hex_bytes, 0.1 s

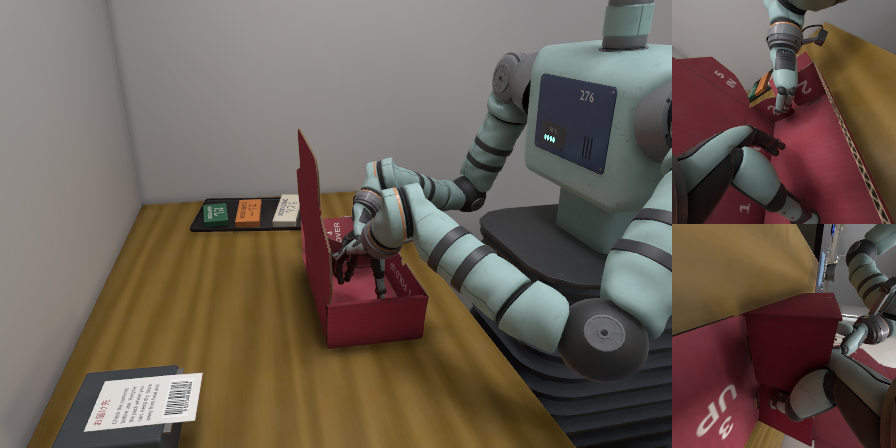R -1 448 846, -73 68 -13, 18 1 -98, 0, tips 13 33 104, 18 42 105, 3 41 104. L 47 437 716, 1 100 1, 64 0 -77, 79, tips 13 7 104, 18 -85 105, 3 -86 105. Base. Camera 481, 0 40 91, 100 0 0

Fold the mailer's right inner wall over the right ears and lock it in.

800800800800800800FFF80080080080080080080080080080180889180080080003C800800800800800800800800800800800800
